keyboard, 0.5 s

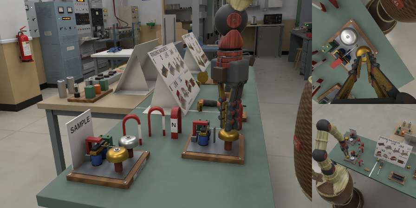R 189 294 719, 0 100 0, 59 0 -81, 14. Base. Camera 400, -1 31 95, 100 5 0

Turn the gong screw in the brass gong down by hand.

> d6 s3 q59
